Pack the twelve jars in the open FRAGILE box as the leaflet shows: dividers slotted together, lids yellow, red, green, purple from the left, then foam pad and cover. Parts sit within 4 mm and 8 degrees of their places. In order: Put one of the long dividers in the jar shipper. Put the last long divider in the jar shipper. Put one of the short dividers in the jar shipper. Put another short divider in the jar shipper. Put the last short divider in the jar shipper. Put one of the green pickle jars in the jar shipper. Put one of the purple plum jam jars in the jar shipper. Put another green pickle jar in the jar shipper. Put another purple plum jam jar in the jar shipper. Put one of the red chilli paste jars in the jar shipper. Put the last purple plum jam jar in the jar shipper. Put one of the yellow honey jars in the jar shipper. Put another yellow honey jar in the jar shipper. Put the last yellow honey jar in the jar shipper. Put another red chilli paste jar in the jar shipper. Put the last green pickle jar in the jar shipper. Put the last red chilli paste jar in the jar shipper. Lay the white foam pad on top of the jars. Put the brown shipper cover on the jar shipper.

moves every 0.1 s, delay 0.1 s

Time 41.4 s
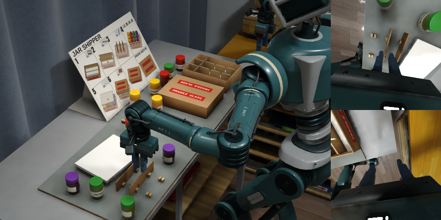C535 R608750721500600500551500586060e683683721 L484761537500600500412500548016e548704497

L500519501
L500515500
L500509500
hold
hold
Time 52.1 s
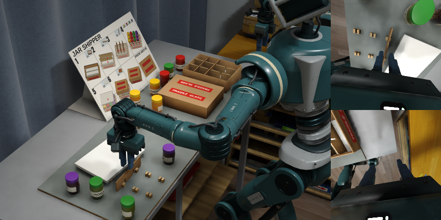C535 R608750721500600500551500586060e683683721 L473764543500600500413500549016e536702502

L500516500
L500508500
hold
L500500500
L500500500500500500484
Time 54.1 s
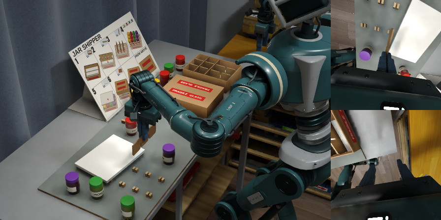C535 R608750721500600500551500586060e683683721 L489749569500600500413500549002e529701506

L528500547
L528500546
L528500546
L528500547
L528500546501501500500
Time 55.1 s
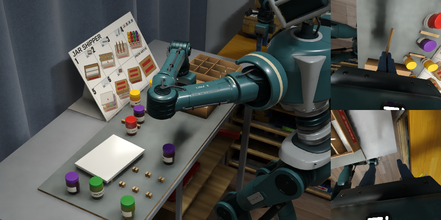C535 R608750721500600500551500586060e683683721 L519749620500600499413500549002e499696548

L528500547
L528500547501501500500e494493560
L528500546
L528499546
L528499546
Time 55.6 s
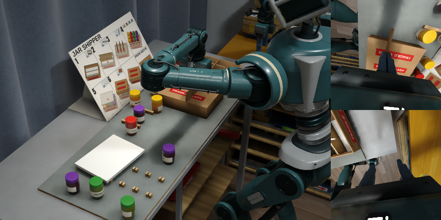C535 R608750721500600500551500586060e683683721 L535749645500600500413500550002e496694580

L529500546
L529500546
L528499546
L528499546501500499500e524496547
L528500546
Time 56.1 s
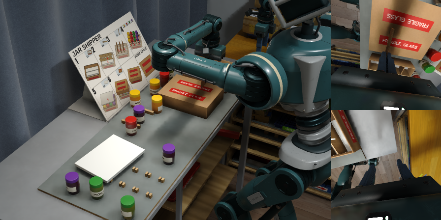C535 R608750721500600500551500586060e683683721 L550749670500600500413500550002e506693609

L527500546501501500500
L525502544
L522505539
L517507529
L510507519
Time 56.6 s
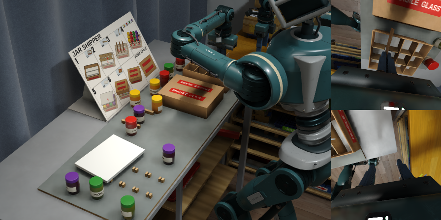C535 R608750721500600500551500586060e683683721 L563751691500600500414500551002e522695629

L504504509
L501502503500500500500
L499500500
hold
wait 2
L500505500
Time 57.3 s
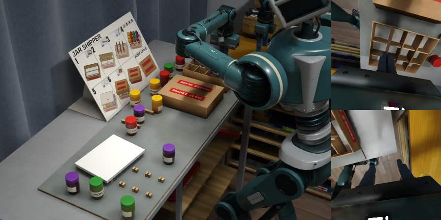C535 R608750721500600500551500586060e683683721 L564752694500600500414500551002e524696630

L500510500500501500500
L500514500
L500517500
L500520500e501507502
L500521500
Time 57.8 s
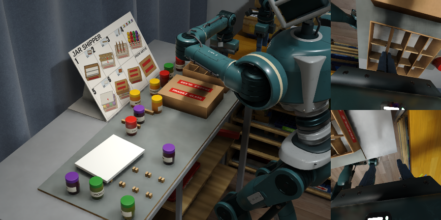C535 R608750721500600500551500586060e683683721 L564760694500600500414500551002e524700631

L500518500
L500512500500500500511
L500506500
hold
hold
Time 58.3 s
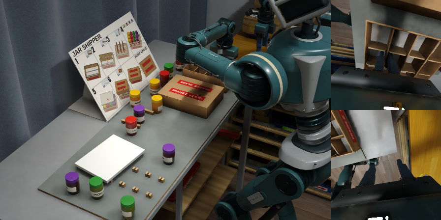C535 R608750721500600500551500586060e683683721 L564765694500600500414500552013e524702631

L500498500
L500490500
L499479498
L496468491
L491463481500500500504
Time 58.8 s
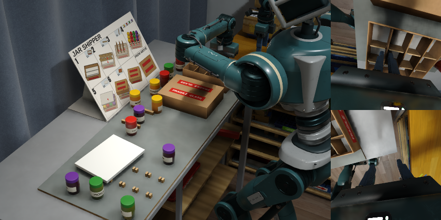C535 R608750721500600500551500586060e683683721 L563757692500600500414500551013e522698629

L484473468e474483474
L479486457500500500504e469489466
L477495452e467495459
L477500450499500500503e470498457
L477502451
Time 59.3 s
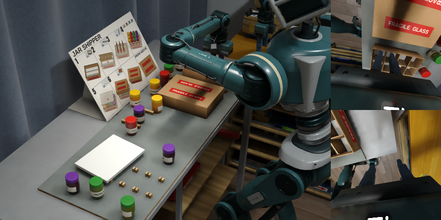C535 R608750721500600500551500586060e683683721 L553749670500600501414499551022e507693610

L476502451499500500503
L476501450
L476501450
L477502450
L476502450499500500505e491501440
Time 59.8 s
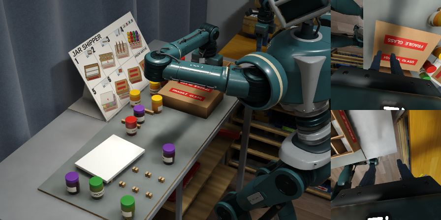C535 R608750721500600500551500586060e683683721 L540750643500600501414500551025e496695582

L476502449e496500436
L476501449499500500503
L476502450
L476502451
L476502450
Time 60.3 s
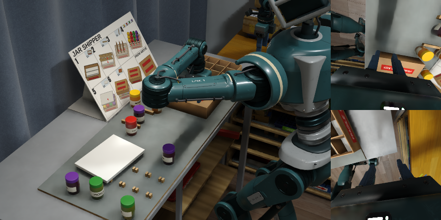C535 R608750721500600500551500586060e683683721 L528750616500600500414500551033e499697546

L477501450499500501505
L477501449
L476501450
L476501450500499500503
L476501451500499500505e548507457
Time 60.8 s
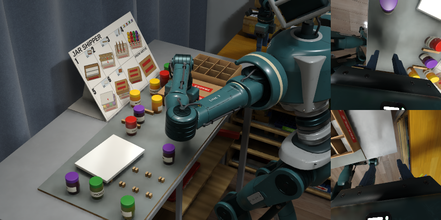C535 R608750721500600500551500586060e683683721 L515751589500600501414500551041e520700514

L476501450499500500500e546508464
L477501450499500500503
L477501450
L477501451499500501503
L476501450e531503487
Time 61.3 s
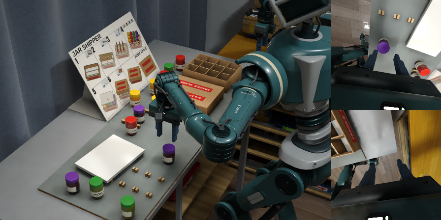C535 R608750721500600500551500586060e683683721 L503752562500600501414500551049e543702499

L477500451e526506491
L477500450e522505493
L476501451500500500505e516499495
L476501451e510499497
L476500451499500500503e504499499
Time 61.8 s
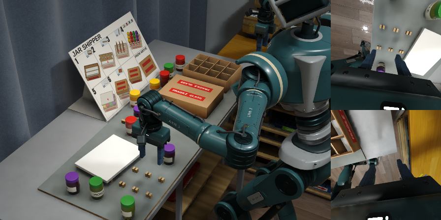C535 R608750721500600500551500586060e683683721 L490752535500600501414500551054e554704495

L477501451e503500499
L477501452e499498500
L478500455e493499502
L479500460
L487501476
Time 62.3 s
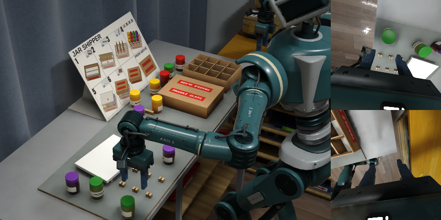C535 R608750721500600500551500586060e683682721 L479752510501600500414500551057e552703496

L495501492500500501503
hold
hold
hold
hold
L497500493
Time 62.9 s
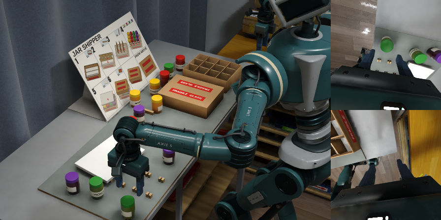C535 R608750721500600500551500586060e683683721 L478753508500600500414500551060e552703496

L494500487
L495500490
hold
hold
hold
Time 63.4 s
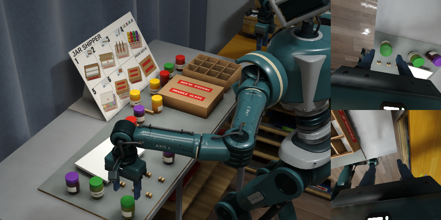C535 R608750721500600500551500586060e683683721 L476752504500600501414500551060e551703496

L500508501
L500516502
L500520502
L500520502
L500518501
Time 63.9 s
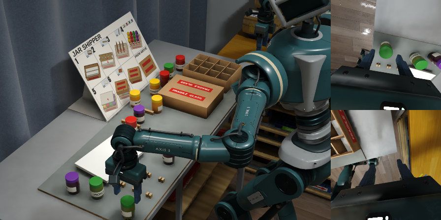C535 R608750721500600500551500586060e683683721 L476759505500600500414500551060e551704496

L500514500
L500508500
hold
hold
L500500500500500500476
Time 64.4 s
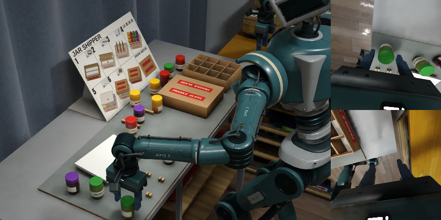C535 R608750721500600500551500586060e683683721 L476764505500600500414500551060e551704496

hold
hold
hold
hold
hold
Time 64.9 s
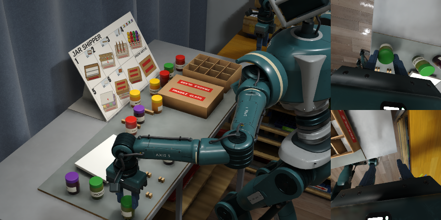C535 R608750721500600500551500586060e683683721 L476764505500600500414500551041e551704496

L500498500
L500489500e499502500
L500478501
L502466505
L505459512
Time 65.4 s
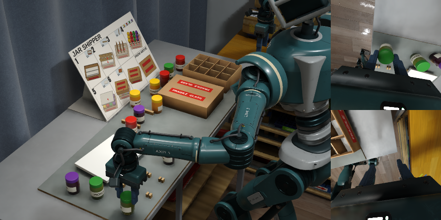C535 R608750721500600500551500586060e683683721 L476756506500600501414499551041e551703496

L510465526
L515475539e500499500
L518487547e500502500
L518496551e497502501
L519500554e492502503
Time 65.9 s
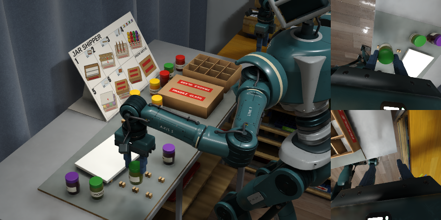C535 R608750721500600500551500586060e683683721 L484744526499600500414500551041e551702496

L520500555e490501503
L520500554e484499506
L520501554e479499508
L519501555e475498510
L519500554e470498514
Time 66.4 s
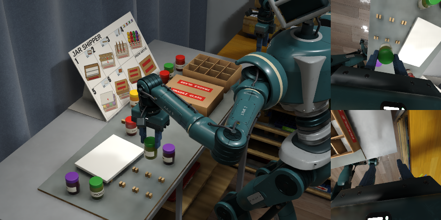C535 R608750721500600500551500586060e683683721 L494744556500600500414500551041e542702499

L519500554e466496517
L520500554e463496522
L520500554
L520500554
L520500553
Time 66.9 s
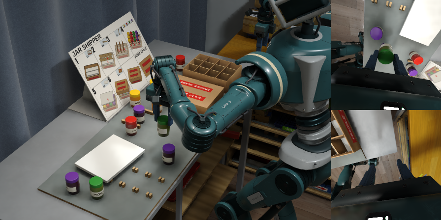C535 R608750721500600500551500586060e683683721 L505744585500600500414500551041e522699512

L519499554
L519500554
L520500554
L520499554
L520499553e476495559
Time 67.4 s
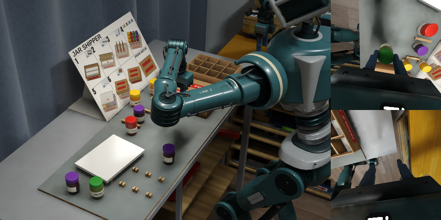C535 R608750721500600500551500586060e683683721 L515744614500600499414500551041e501698541

Re502503500 L520500553501500499500e482493560
L520500553e489494562
L519499554e494495562
L519498554
L520500553
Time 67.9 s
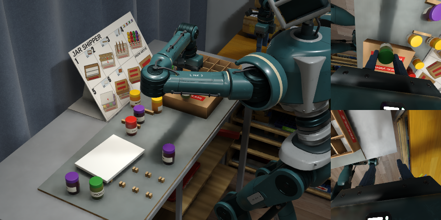C535 R608750721500600500551500586060e683684721 L526744643500600500414500551041e495695574

L520500552
L519500553
L519500553
L519500553
L519499553e525496549
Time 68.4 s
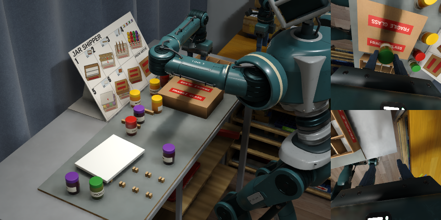C535 R608750721500600500551500586060e683684721 L536744672500600500414500551041e503695605

L519500553e528496545
L519500553e533497545
L518502551
L515504546
L511506534
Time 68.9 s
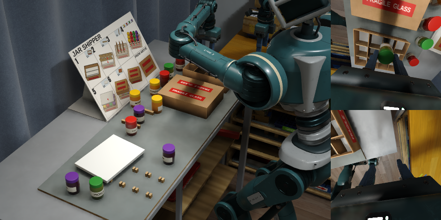C535 R608750721500600500551500586060e683684721 L547745699500600500414500550041e521694628

L506507521
L502505510
L499501503500500499500
hold
L499499500500500500500
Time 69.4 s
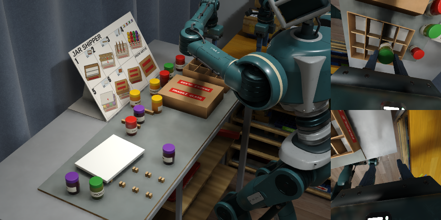C535 R608750721500600500551500586060e683684721 L548747705500600500414500551041e527695633

L500501500
L500505500
L500509501
L499513501
L500516500
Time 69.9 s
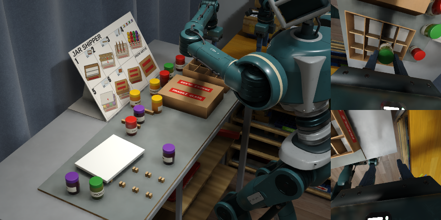C535 R608750721500600500551500586060e683684721 L548750705500600500414500551041e527697633

L500519500
L500520500
L500518500e501506502
L500512500500500501510
L500506500500500500506
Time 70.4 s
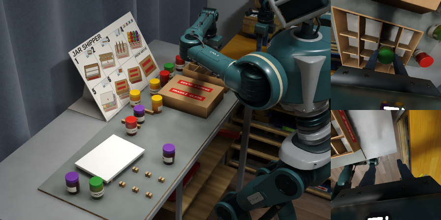C535 R608750721500600500551500586060e683684721 L548760705500600500414499551045e527701633

hold
hold
L500498500
L500489500
L499479498
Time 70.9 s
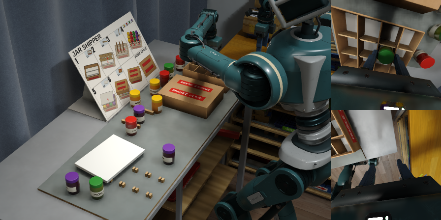C535 R608750721500600500551500586060e683684721 L548758705500600500414500551047e527701633

L494469491
L488464482500499500500
L479473470
L472487460500498500503e464492464
L469497456e464494458
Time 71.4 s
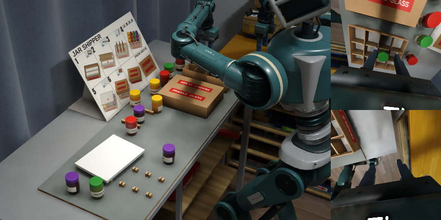C535 R608750721500600500551500586060e683684721 L540745693500600501413500549050e515694622

L469501455499498500500e467500455
L469503454499498500500e471504455
L468503454499498500500e475503454
L468504454499498500500e479503453
L468503454499498500500e482501449
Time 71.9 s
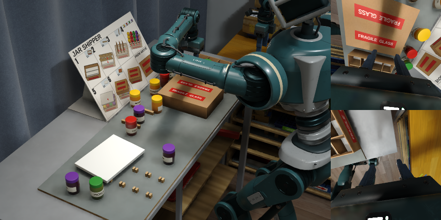C535 R608750721500600500551500586060e683684721 L523746668500600500411499546050e500695597

L469503454500498500500
L469503454499498500503
L469503454499498500500
L469502454499498500500
L468502454500498500500
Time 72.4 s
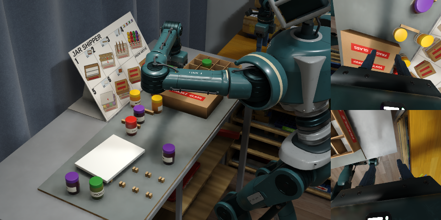C535 R608750721500600500551500586060e683684721 L507747643500600500409500542053e495697569

L469502455500498500500
L469502455499498500500e507501456
L469502455499498500500e510499458
L469503455500498500500e512501460
L469503455500498500503e514502462
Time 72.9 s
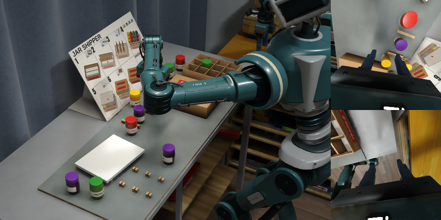C535 R608750721500600500551500586060e683684721 L490748618500600500408500539053e500698544

L469502454500498501500
L469502454499498501500
L469502455499498500500
L468502455500498500500
L469502455500498500500
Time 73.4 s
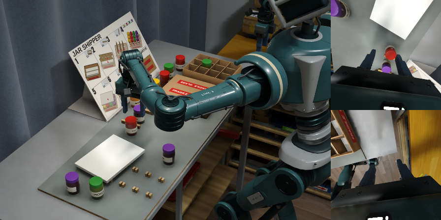C535 R608750721500600500551500586060e683684721 L473749594500600500407500536056e508699527

L469502454499498500500
L469502454499498500500
L469502455500498501500
L469502455500498501500
L469503455500498500503
